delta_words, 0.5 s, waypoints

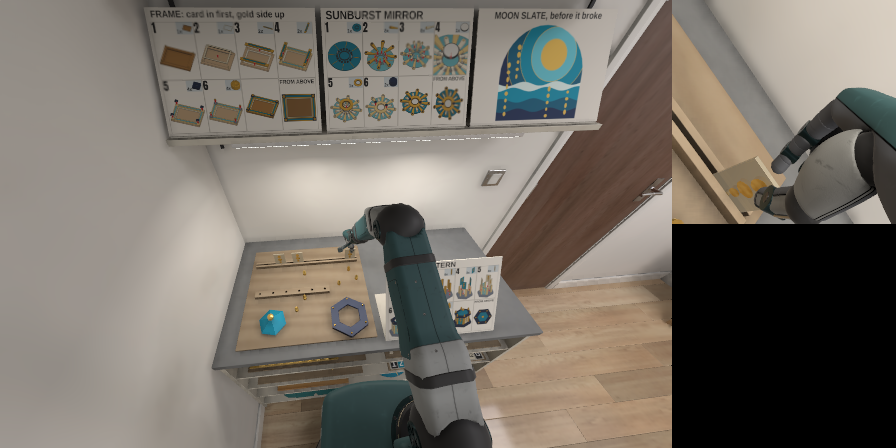R 65 781 687, 12 99 4, -31 0 95, 7, tips 15 31 125, 16 62 125, 7 44 74. Base. Camera 1706, 0 68 74, 100 0 0

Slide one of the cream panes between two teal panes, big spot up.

R down 11 near 1 tipaway 0 close 7t500507499i500495499m499500500 B500500500
